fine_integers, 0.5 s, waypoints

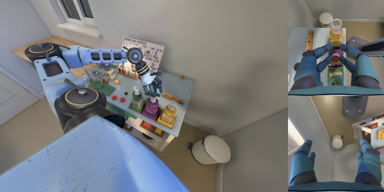R 343 -335 413, 0 0 -100, 0 100 0, 112, tips 19 -66 131, 19 66 131, -19 66 131, -19 -66 131. L 378 260 230, 19 -54 -82, -94 -34 0, 15, tips 18 15 131, 19 -16 131, -19 -16 132, -19 16 131. Base. Head 48 52. Camera 102 56 633, 41 46 -79, 74 -67 0
34257,-33493,41303,-11,31401,-13,11170,1857,-6591,13113,1857,6574,13120,-1857,6574,13120,-1857,-6576,13119,37802,26016,23027,22150,-15541,6935,1493,1840,1540,13066,1857,-1573,13063,-1857,-1627,13157,-1857,1571,13108,0,0,0,8373,9066

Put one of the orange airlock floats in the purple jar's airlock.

34264,-33487,41302,-10,31403,-1,11170,1857,-6583,13116,1857,6567,13123,-1857,6567,13123,-1857,-6567,13123,37773,26027,23078,22155,-15538,6934,2966,1840,2340,13066,1857,-2273,13063,-1857,-1412,12802,-1857,1534,12806,2,-5,0,8363,9066
